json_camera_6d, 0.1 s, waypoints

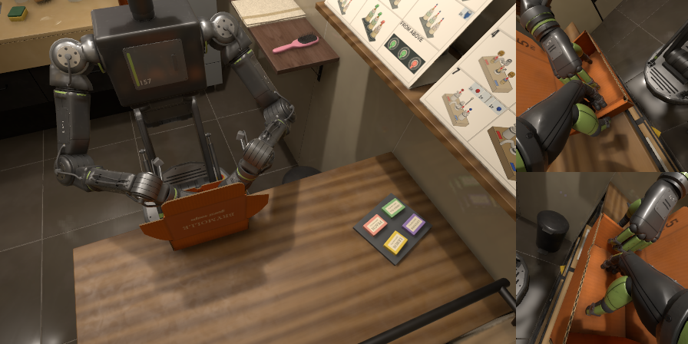R -189 133 1010, -1 60 80, 99 -11 10, 85, tips 16 -4 125, 21 95 126, 4 97 125, -13 98 122, -28 98 106. L -67 83 1013, 17 52 84, 92 -40 5, 19, tips 16 -31 123, 21 -63 124, 4 -66 124, -12 -65 122, -27 -66 109. Base. Camera 1734, 3 -59 -81
{"right": {"position": [-0.189, 0.133, 1.010], "rotation": [-0.149, -0.791, 0.593, 0.989, -0.110, 0.101], "gripper": 0.085, "thumb": [0.016, -0.004, 0.125], "index": [0.021, 0.095, 0.126], "middle": [0.004, 0.097, 0.125], "ring": [-0.013, 0.098, 0.122], "little": [-0.028, 0.098, 0.106]}, "left": {"position": [-0.067, 0.083, 1.013], "rotation": [-0.358, -0.760, 0.542, 0.917, -0.395, 0.052], "gripper": 0.019, "thumb": [0.016, -0.031, 0.123], "index": [0.021, -0.063, 0.124], "middle": [0.004, -0.066, 0.124], "ring": [-0.012, -0.065, 0.122], "little": [-0.027, -0.066, 0.109]}, "base": [0.000, 0.000, 0.000]}

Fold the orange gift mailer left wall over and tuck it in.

{"right": {"position": [-0.193, 0.140, 1.021], "rotation": [-0.147, -0.797, 0.586, 0.989, -0.102, 0.109], "gripper": 0.070, "thumb": [0.015, 0.002, 0.125], "index": [0.021, 0.094, 0.126], "middle": [0.004, 0.096, 0.126], "ring": [-0.013, 0.098, 0.122], "little": [-0.028, 0.097, 0.106]}, "left": {"position": [-0.060, 0.081, 1.014], "rotation": [-0.358, -0.764, 0.537, 0.926, -0.365, 0.097], "gripper": 0.002, "thumb": [0.019, -0.057, 0.113], "index": [0.021, -0.052, 0.121], "middle": [0.004, -0.059, 0.122], "ring": [-0.012, -0.061, 0.121], "little": [-0.027, -0.063, 0.109]}, "base": [0.000, 0.001, 0.000]}
